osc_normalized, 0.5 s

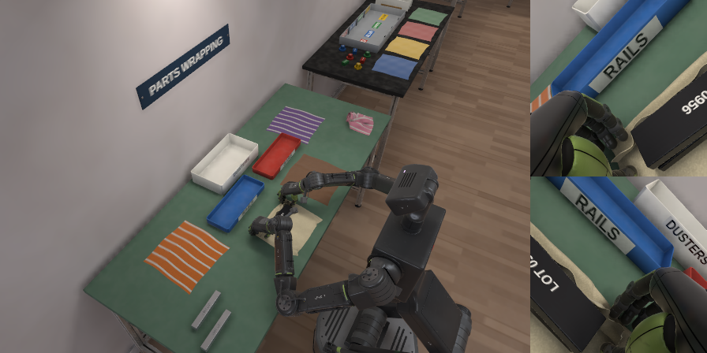R 556 -121 19, 9 0 -100, 98 18 9, 27, tips 15 25 124, 21 67 126, 4 68 125, -13 68 122, -28 70 110. L 563 86 18, 8 0 -100, -98 18 -8, 27, tips 15 -26 124, 21 -68 125, 4 -67 126, -13 -69 121, -27 -71 109. Base. Camera 30 890 1407, 37 -58 -73, -85 -53 -1

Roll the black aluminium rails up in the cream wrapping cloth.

[0.000, 0.000, 0.000, 0.000, 0.000, 0.000, 0.76, 0.001, 0.030, 0.000, 0.003, -0.038, 0.001, 0.000, -0.041, 0.001, 0.000, -0.052, 0.001, -0.001, -0.053, 0.000, 0.000, 0.000, 0.000, 0.000, 0.000, 0.000, 0.78, 0.001, -0.032, 0.000, 0.000, 0.034, 0.000, 0.000, 0.049, -0.002, 0.000, 0.034, 0.000, 0.000, 0.052, 0.000, 0.000, 0.000, 0.000]
